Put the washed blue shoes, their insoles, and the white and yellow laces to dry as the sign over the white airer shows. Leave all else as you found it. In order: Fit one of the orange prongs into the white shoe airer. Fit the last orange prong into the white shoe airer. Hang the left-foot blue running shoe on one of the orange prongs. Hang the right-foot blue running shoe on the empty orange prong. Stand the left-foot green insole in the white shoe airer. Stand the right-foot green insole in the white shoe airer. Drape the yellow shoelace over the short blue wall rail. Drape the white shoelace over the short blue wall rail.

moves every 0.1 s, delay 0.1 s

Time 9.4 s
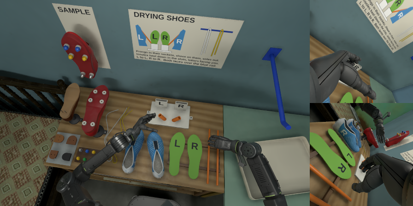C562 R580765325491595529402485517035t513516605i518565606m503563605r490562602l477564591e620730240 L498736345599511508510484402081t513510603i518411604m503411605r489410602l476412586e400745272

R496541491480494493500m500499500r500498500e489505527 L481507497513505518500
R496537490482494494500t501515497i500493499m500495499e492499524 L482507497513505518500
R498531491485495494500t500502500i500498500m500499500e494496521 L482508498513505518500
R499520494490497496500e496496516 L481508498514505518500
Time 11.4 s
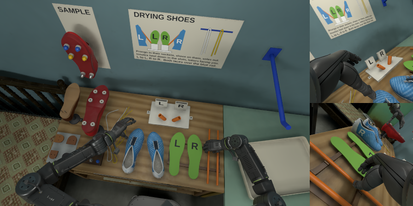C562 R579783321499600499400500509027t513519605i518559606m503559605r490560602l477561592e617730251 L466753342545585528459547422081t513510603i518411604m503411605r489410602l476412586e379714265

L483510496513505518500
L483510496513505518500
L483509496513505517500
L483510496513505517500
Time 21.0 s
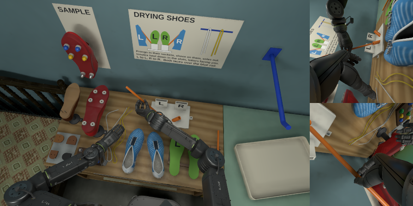C562 R484746380491513599422561485006t513526605i518545606m503546604r490542603l477542592e563726294 L446764340499577564419537455081t513510603i518411604m503411605r489410602l476412586e375709257

R505507498
R505506498
R504504498
R504503498
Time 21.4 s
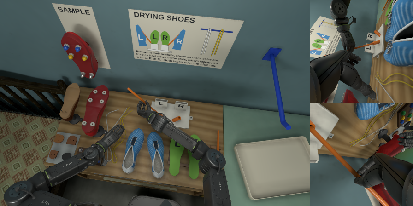C562 R485749380491513599422561485006t513526605i518545606m503546604r490542603l477542592e563728293 L446764340499577564419537455081t513510603i518411604m503411605r489410602l476412586e375709257

hold
R502501499m500499499r501495497
hold
hold
R503501499t502529488i499489496m500496499
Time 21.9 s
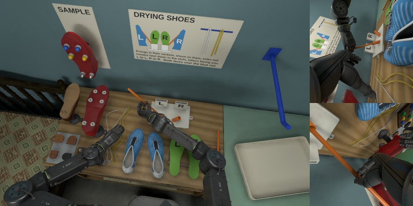C562 R486749379491513599422561485006t512526605i518545606m503545604r490542602l477542592e564728293 L446764340499577564419537455081t513510603i518411604m503411605r489410602l476412586e375709257

R503502499t505542475i498481490m501492496r501493496
R504505499t508547467i498476487m501490495r501492495
R506508499i498476486m501490494
R509513498t508546467i497475486m500489494l500498500
R513517498
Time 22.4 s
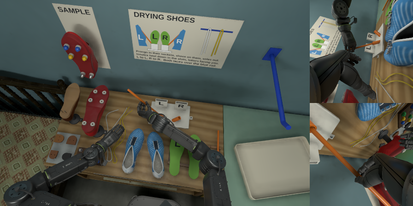C562 R486750379491512599422561485003t512529604i517544606m504545604r489543602l476542592e564729293 L446764340499577564419537455081t513510603i518411604m503411605r489410602l476412586e375709257

R515521497t507545468i498475487
R515522497
R515522497
R514521498
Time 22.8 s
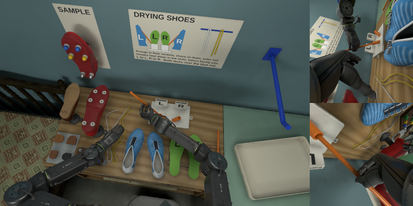C562 R490756379491512599422561485003t511529604i517544606m501544604r488543602l476540592e567732291 L446764340499577564419537455081t513510603i518411604m503411605r489410602l476412586e375709257

R513519498
R512517498
R509513498
R508511498t509545468i498472483r502493497
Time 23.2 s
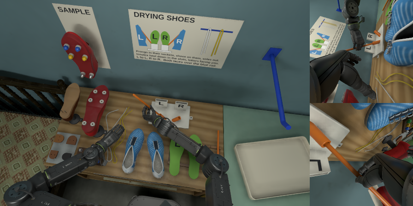C562 R492760378490512599422561485003t511529604i517544606m501544604r488543602l476540592e568733290 L446764340499577564419537455081t513510603i518411604m503411605r489410602l476412586e375709257

R508511498
hold
hold
R507509498t505527489i499485494m502494498r501496499
R506508498t501500500i500499500m500499500r500499500
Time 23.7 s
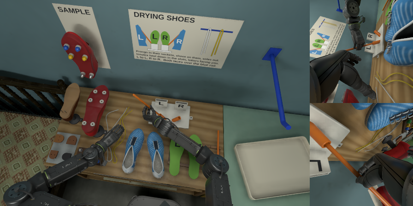C562 R492760378490511599422560485003t510529604i517544606m501544604r489544602l476540592e569733290 L446764340499577564419537455081t513510603i518411604m503411605r489410602l476412586e375709257

R505505498t501499500i499501500m500501500r500501500l500501500
R502501497500500500500t502500499i498501499m499502499r500502499l500502500
R499494494t502500499i499502499m499503499r500503500l500503500
R499492489t502499500i500505501m499503500r500504500l500504500
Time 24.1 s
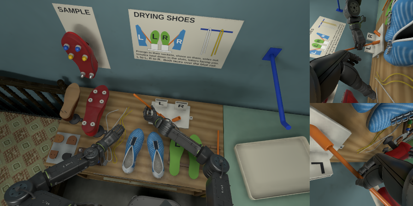C562 R494761378491513599422560485008t508525605i517545606m501545604r489544602l477541592e569734289 L447764340499577564419537455081t513510603i518411604m503411605r489410602l476412586e375709257

R503491480t503495500i500511499m500508501r499510500l499512500
R509493472500500501500t503492500i501518497m501512501r499513500l500518500
R518499469496500503500t502495500i501514497m502510501r500510500l500514500
R525504471492500505500t501498500i501506499r501506500
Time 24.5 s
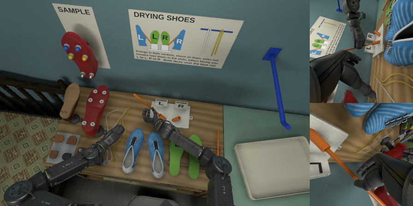C562 R494759373490512599422560485020t511521605i517554606m501553604r488554602l476552592e573735287 L446764340499577564419537455081t513510603i518411604m503411605r489410602l476412586e375709257

R531508474487501508500t500501500m502502501l501504500
R534510477484502509500r501501500
R537512478481503510500t500501500
R541514478480503510500
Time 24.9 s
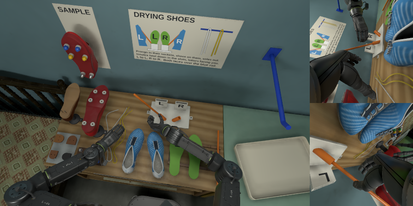C562 R503762364490524597417552479028t512519604i518560605m503559605r489560602l477561592e584736282 L447764340499577564419537455081t513510603i518411604m503411605r489410602l476412586e375709257

R545515477480504510500
R548515476480504509500
R551516475480505508500
R553516474480505508500
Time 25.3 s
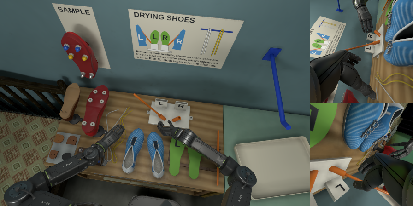C562 R520768355490547588411535472028t512519604i518560605m503559606r489560602l477562592e600732273 L446764340499577564419537455081t513510603i518411604m503411605r489410602l476412586e375709257

R555515474480506507500
R556514473479506507500
R557512473479507506500
R558512473479507506500
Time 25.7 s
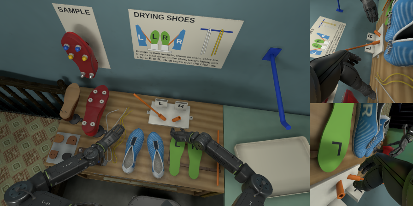C562 R538774345491565575406520471028t512519604i518560605m503559606r489560602l477562592e611728263 L447764340499577564419537455081t513510603i518411604m503411605r489410602l476412586e375709257

R558510473480508505500
R558509473480508504500
R557507473480509503500
R556505475479510503500
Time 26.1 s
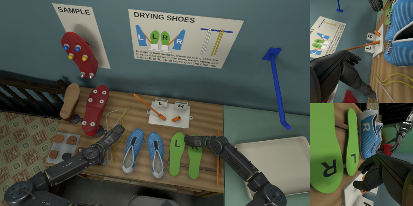C562 R558778336493581559403509476028t512519604i518560605m503559606r489560602l477562592e618724253 L447764340499577564419537455081t513510603i518411604m503411605r489410602l476412586e375709257

R554504476479510503500e513485482
R551503477480510502500
R546502479480510502500
R542503481480511501500
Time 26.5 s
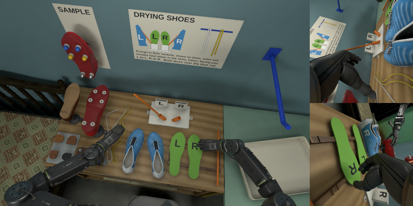C562 R574780328495591541401502485028t512519604i518560605m503559606r489560602l477562592e622720249 L447764340499577564419537455081t513510603i518411604m503411605r489410602l476412586e375709257

R536503484480511500500
R531503487480511500500
R523504490481510499500
R517504493482509499500
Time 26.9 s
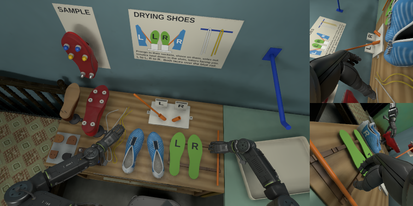C562 R588781321498599516400498500028t512519605i518560605m503559606r489560602l477562592e623718247 L447764340499577564419537455081t513510603i518411604m503411605r489410602l476412586e375709257

R510504495486507499500
R506503497490505499500
R503501498494503499500
hold
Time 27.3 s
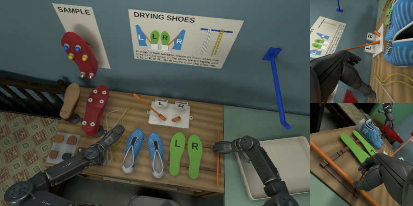C562 R592783319500600500400500508028t512519604i518560605m503559606r489560602l477562592e622719250 L447764340499577564419537455081t513510603i518411604m503411605r489410602l476412586e375709257

hold
hold
R499503499
R499507499
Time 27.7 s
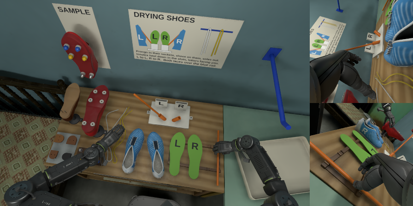C562 R592783319500600498400500509028t512519604i518560605m503559606r489560602l477562592e622719250 L447764340499577564419537455081t513510603i518411604m503411605r489410602l476412586e375709257

R500513499
R500517499500500501500
R500519499
R500519499
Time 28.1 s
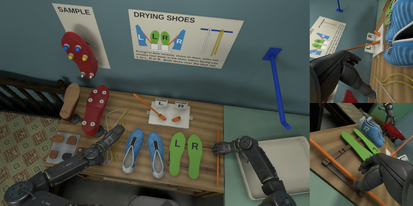C562 R592788319500600498400500509028t512519604i518560605m503559606r489560602l477562592e621720251 L447764340499577564419537455081t513510603i518411604m503411605r489410602l476412586e375709257

R500515499
R500511499
hold
hold
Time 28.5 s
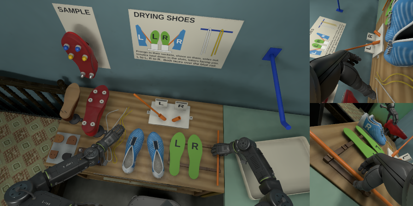C562 R592793319499600498400499509028t512519604i518560605m503559606r489560602l477562592e619723252 L447764340499577564419537455081t513510603i518411604m503411605r489410602l476412586e375709257

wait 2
Rt500505500i500497501m500494500r500495500l500496500
hold
Rt500505500i500496500m500494500r500495500l500495500
Rt500504500i500494500m500494500r500494500l500495500
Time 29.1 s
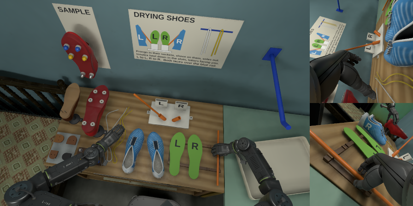C562 R592793319499600498400500509020t512523605i518557606m503554606r489555602l477558592e619723252 L447764340499577564419537455081t513510603i518411604m503411605r489410602l476412586e375709257

Rt500504500i500494500m500494500r500495500l500495500
Rt500504500i500494500m500494500r500494500l500495500
Rt500505500i500493500m500494500r500494500l500495500
Rt500500499i500494500m500498500r500494500l500495500
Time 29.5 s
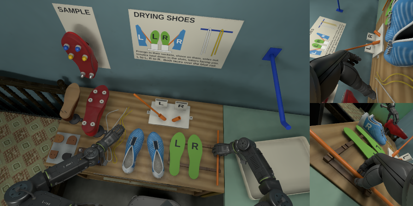C562 R592793319499600498400500509010t513527605i518550606m503548606r489549602l477552592e619723252 L447764340499577564419537455081t513510603i518411604m503411605r489410602l476412586e375709257

Ri500493500m500499499r500494500l500495500
Rt500506498i500497498m500497498r500494500l500492500
Rt501512497i499497498m500496498r500498499
Rt502518495i499496497m500495498r501497499
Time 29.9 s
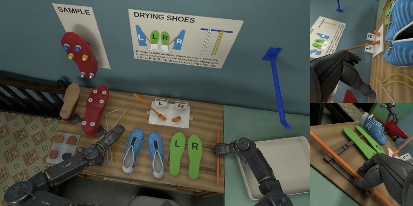C562 R592793319499600498400500509008t512526604i518546606m503546605r489544603l477545592e619723252 L447764340499577564419537455081t513510603i518411604m503411605r489410602l476412586e375709257

Rt501516496m501496499
Ri500494498r501497499
Rt501513496m501495498r501496498
hold
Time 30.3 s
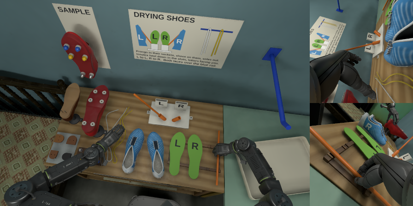C562 R592793319499600498400500508006t513528605i518547606m504546606r489544603l477542592e619723252 L447764340499577564419537455081t513510603i518411604m503411605r489410602l476412586e375709257

hold
hold
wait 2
R500497499
R500494499500501500500
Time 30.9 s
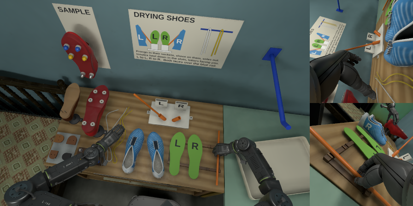C562 R592793319499600498400500508006t513528605i518547606m504546606r490544603l477542592e619723252 L447764340499577564419537455081t513510603i518411604m503411605r489410602l476412586e375709257

R500487500502502499500
R499480500504503499500e507488493
R499476501508505498500t499513496r500499499e510485488
R497475503512507498500e512482482
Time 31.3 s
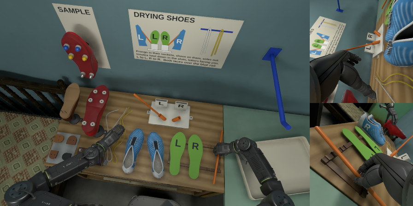C562 R592789319500600501401500511006t514528605i518548606m504545606r490543602l477542592e622720249 L447764340499577564419537455081t513510603i518411604m503411605r489410602l476412586e375709257

R495475507516509497500e511486480
R492474511518510497500e510486479
R489472515519510497500
R486471519520510497500
